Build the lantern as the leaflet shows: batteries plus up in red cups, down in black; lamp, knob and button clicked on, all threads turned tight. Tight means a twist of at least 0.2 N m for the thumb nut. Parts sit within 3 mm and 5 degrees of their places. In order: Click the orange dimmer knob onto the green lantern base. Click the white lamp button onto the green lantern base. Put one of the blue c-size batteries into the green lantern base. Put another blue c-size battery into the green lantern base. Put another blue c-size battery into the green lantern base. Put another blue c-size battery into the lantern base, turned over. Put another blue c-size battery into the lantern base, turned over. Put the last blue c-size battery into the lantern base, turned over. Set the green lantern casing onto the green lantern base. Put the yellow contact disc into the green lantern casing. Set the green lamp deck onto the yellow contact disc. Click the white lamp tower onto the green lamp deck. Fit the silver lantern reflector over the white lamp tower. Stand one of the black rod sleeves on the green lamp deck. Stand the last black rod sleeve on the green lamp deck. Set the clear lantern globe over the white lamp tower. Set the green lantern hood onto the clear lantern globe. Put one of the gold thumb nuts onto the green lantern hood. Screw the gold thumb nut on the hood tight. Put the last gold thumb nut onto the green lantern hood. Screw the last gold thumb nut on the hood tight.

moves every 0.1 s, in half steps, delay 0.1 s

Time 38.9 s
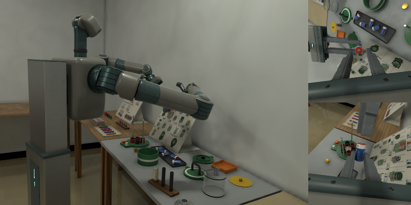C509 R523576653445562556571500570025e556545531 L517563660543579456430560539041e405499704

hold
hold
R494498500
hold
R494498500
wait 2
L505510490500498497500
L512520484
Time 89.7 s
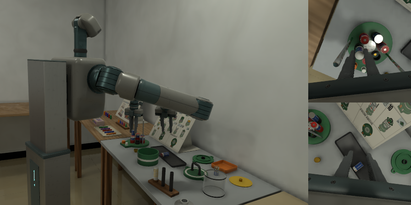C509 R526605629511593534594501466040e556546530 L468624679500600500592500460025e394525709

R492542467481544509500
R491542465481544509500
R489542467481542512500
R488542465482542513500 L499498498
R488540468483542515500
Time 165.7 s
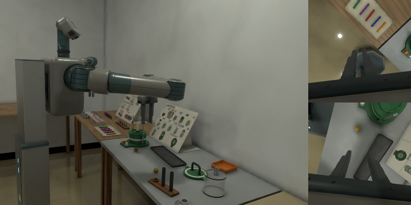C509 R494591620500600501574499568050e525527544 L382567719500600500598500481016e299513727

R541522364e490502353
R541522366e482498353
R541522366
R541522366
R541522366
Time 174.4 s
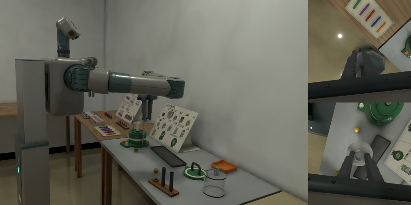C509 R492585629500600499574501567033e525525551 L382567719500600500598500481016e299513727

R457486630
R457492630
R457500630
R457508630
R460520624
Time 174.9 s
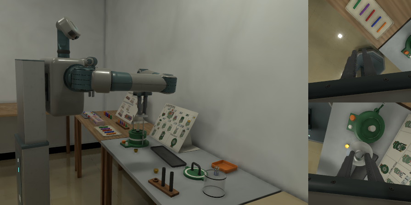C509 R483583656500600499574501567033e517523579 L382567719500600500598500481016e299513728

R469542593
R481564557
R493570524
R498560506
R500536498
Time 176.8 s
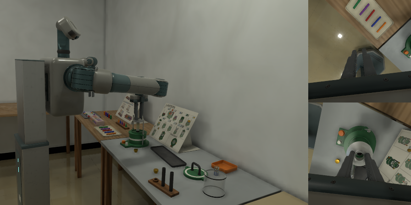C509 R477597674500600500574500568033e508530595 L382567719500600500598500481016e299513728

R496522498
R496532498
R498542498
R498546498
R500546498
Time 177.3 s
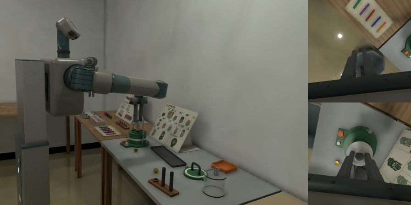C509 R477602674500600500574500567033e507533595 L382567719500600500598500481016e299513728

R500546496
R498544496
R498538498
R500526498
hold
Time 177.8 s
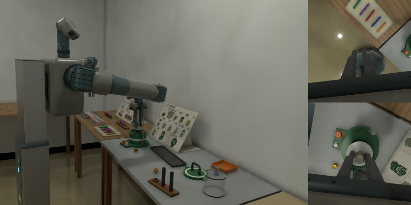C509 R477612674500600500574500567033e506539595 L382567719500600500598500481016e299513728

hold
hold
hold
R498500496
R498504496
R500508496
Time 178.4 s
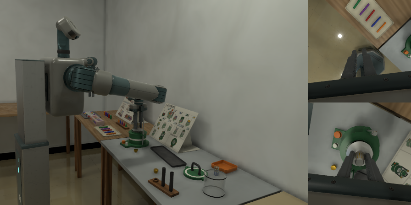C509 R477614674500600500574500567033e506540594 L382567719500600500598500481016e299513728

R500510498
R500510498
R500510498
R500510498
R500510498
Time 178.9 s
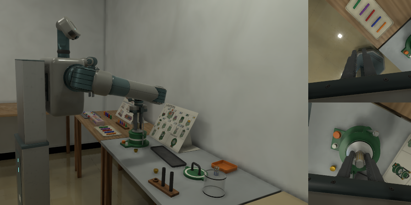C509 R477616674500600500574500568033e506541594 L382567719500600500598500481016e299513728

R498508498
hold
hold
R498500496500500500513
hold
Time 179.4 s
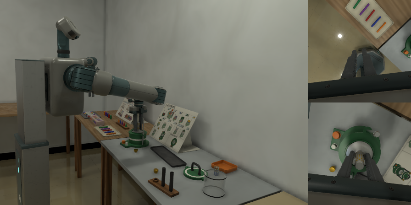C509 R477617674500600500574500568034e505542594 L382567719500600500598500481016e299513728

R500500496
hold
R500494498
R500474498
R500450498
R500430498
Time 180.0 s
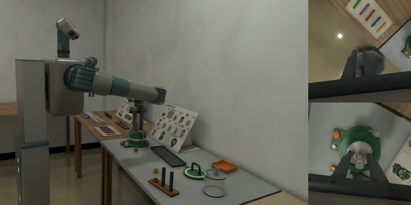C509 R477616674500600500574500568046e506542594 L382567719500600500598500481016e299513728

R500420496
R500416492
R503416482
R508414460
R515414435
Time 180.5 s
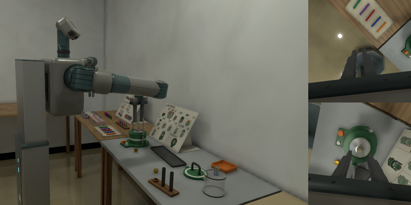C509 R477600673500600500574500568046e508533594 L382567719500600500598500481016e299513728

R523420407
R528432387
R531458371
R535482364500500500487
R535502358
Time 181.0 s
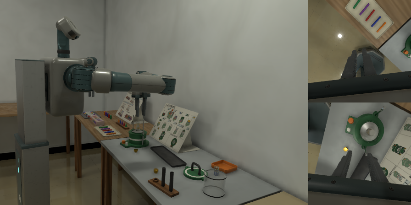C509 R482586653501600501574499568046e517525578 L382567719500600500598500481016e299513728

R535514358
R533518358498500502500
R533520358
R533520358
R533518358e505504354
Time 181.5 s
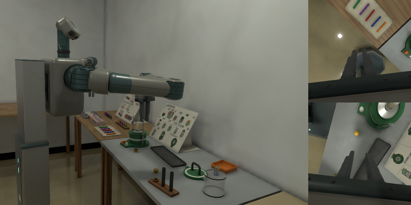C509 R490589625500600501574499568033e525527550 L382567719500600500598500481016e299513727

R535518358
R535518358
R535520358
R533518358
R533518358
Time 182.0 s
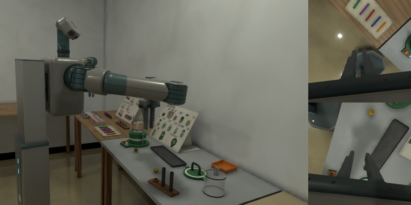C509 R497593596500600501574499568033e524528518 L382567719500600500598500481016e299513727

R533518358
R533518360
R535516362e429482354
R535518360e421476362
R535518360
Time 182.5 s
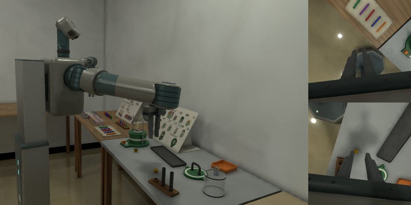C509 R505597567500600501574500568033e513527485 L382567719500600500598500481016e299513727

R533518360
R533518360
R533516362
R533518362
R531518369
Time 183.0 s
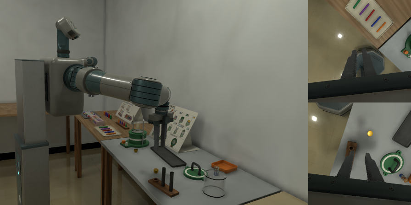C509 R512601539500600501574500568033e494521459 L382566719500600500598500481016e299513728

R528522383
R520530417
R511538448
R505530478
R500518492
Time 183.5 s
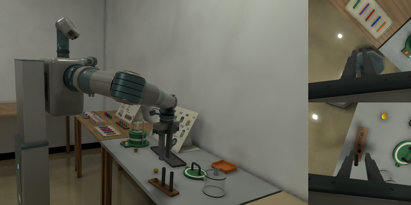C509 R517607520500600501574500568033e479517447 L382566719500600500598500481016e299513728

hold
hold
hold
hold
hold
hold
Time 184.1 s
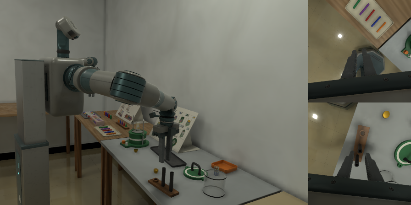C509 R517609519500600500574500568033e479517447 L382567719500600500598500481016e299513728

R498498502
hold
R498498502
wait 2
R498518500
R498538502
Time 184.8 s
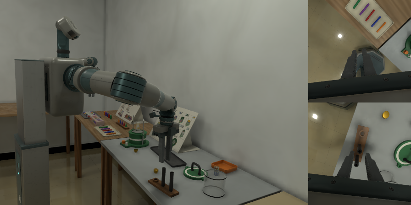C509 R517609520500600500574500568033e480517447 L382567719500600500598500481016e299513728

R498552502
R498552500
R496548500
R498544498
R498542498
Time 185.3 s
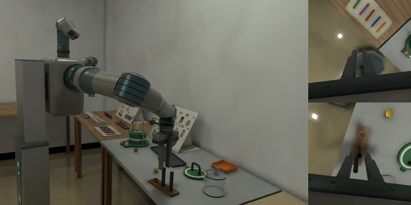C509 R517619520500600500574500568033e482519449 L382567719500600500598500481016e299513728

R498538498
R498526500
hold
hold
hold
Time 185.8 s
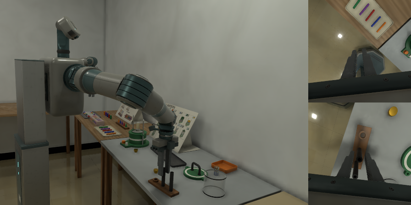C509 R517625520500600500574500568033e484520451 L382567719500600500598500481016e299513728

hold
R498500500500500500467
hold
hold
hold
R498486498
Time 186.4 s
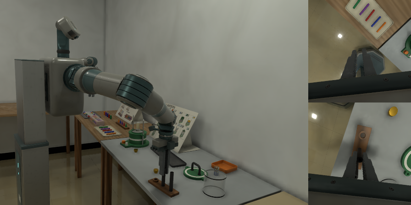C509 R517625520500600500574500568016e485520451 L382567719500600500598500481016e299513728

R498464498
R498442502
R498428508
R493426526
R487434553
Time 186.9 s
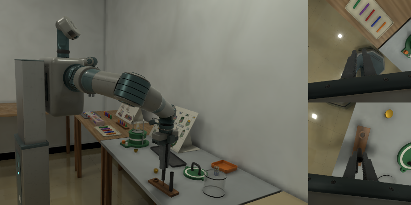C509 R517616521500600500574500568016e482518449 L382566719500600500598500481016e299513728

R480444585
R476454609
R474458623e586530577
R471460629e593524593
R471460631
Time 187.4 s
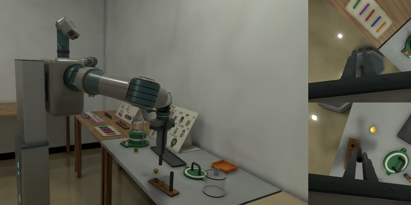C509 R513605540500600500574500567016e491522457 L382567719500600500598500481016e299513728

R469460631
R469460631
R469460629
R471460631
R469460631
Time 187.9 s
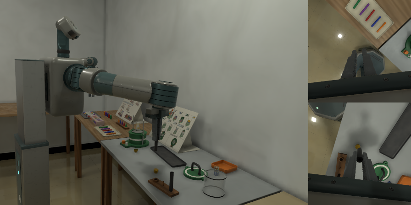C509 R507597567500600500574500567016e510525480 L382567719500600500598500481016e299513728

R471460631e563496645
R469460629
R471462629
R469460629
R471460631
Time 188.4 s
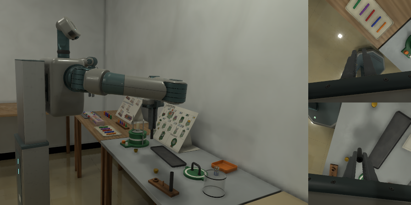C509 R501590594500600500574500568016e523525509 L382567719500600500598500481016e299514728

R469460629
R471460629
R471460629e501474640
R471460629
R471462629
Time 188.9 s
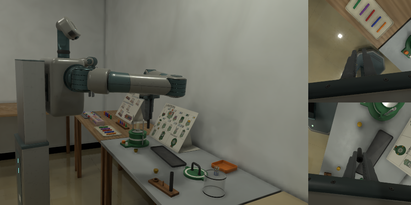C509 R495582621499600499574501568016e526522540 L382567719500600500598500481016e299514728

R471460629
R471460629
R472462625
R474468617
R479484595
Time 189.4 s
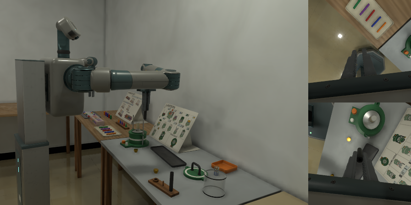C509 R489574648499600499574501568016e521517567 L382567719500600500598500481016e299514728

R487508561
R492522530
R498520508
R500508500
hold
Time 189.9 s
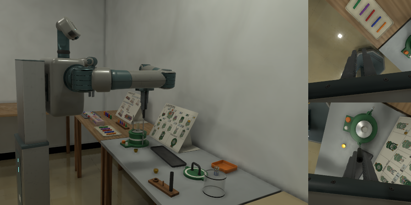C509 R487576659500600500574500568016e517517580 L382567719500600500598500481016e299514728

hold
hold
hold
R500498496
R500498494
hold
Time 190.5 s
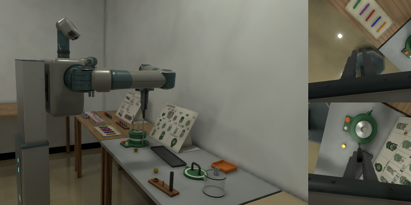C509 R487576659500600500574500568016e517517580 L382567719500600500598500481016e299514728

hold
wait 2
R498502496
R498506496
R498510496
R498512498
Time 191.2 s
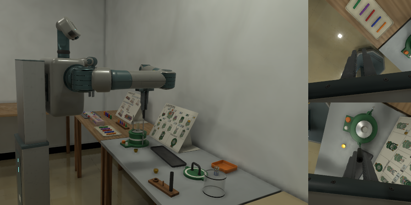C509 R487576659500600500574500568016e517517579 L382567719500600500598500481016e299514728

R498512498
R498512498
R500512498
R500510496
R500506496
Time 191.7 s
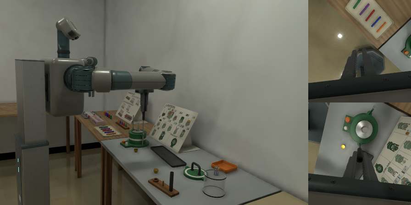C509 R487579659500600500574500568016e517519579 L382567719500600500598500481016e299514728

hold
hold
hold
R498516498
R498532498
R498546496
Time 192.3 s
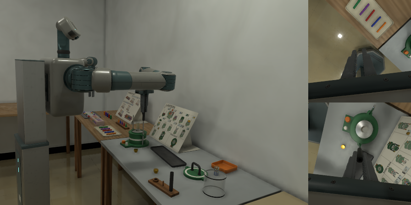C509 R487580659500600500574500568016e517520579 L382567719500600500598500481016e299514728

R500550496
R500550496
R500550496
R498550496
R498552498
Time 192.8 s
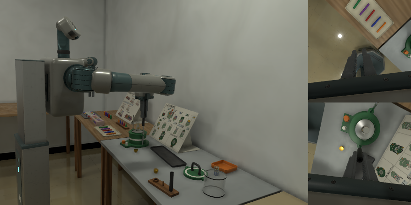C509 R487591659500600500574500568016e517526579 L382567719500600500598500481016e299514728

R500550498
R500550498
R500540498
R500532496
R498524496
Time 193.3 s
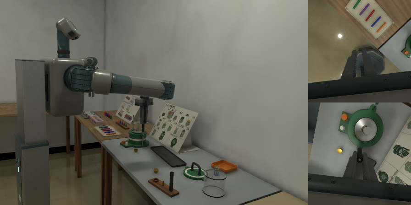C509 R487601659500600500574500568016e516532579 L382567719500600500598500481016e299514728

R500518496
hold
R500504498
hold
hold
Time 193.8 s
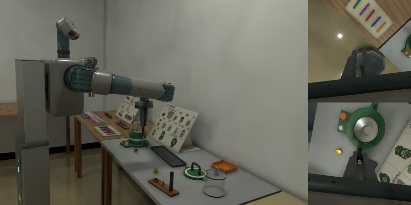C509 R487605659500600500574500568016e516534579 L382567719500600500598500481016e299514728

hold
R498498498500500500513
hold
hold
hold
R500486496
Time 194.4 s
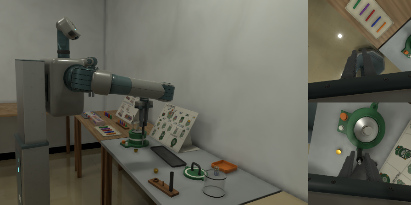C509 R487605659500600500574500568029e516534579 L382567719500600500598500481016e299514728

R500466496
R500444494502500500504
R500428492
R505428472500500500500
R513436445
